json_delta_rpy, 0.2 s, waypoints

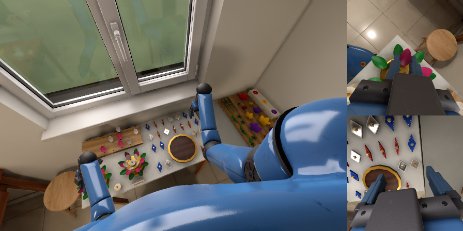R 523 -341 964, 0 0 -100, 0 -100 0, 94. L 334 413 866, -34 48 -81, 82 58 0, 24. Base. Camera 97 -23 1705, 52 -18 -83, -33 -94 0

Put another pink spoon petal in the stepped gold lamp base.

{"right": {"position": {"x": 0.2, "y": -0.1, "z": -0.1}}, "left": {"position": {"x": 0.7, "y": 0.9, "z": -6.4}, "rotation": {"roll": 0.2, "pitch": 0.7, "yaw": 0.0}, "grip": 0.24}}
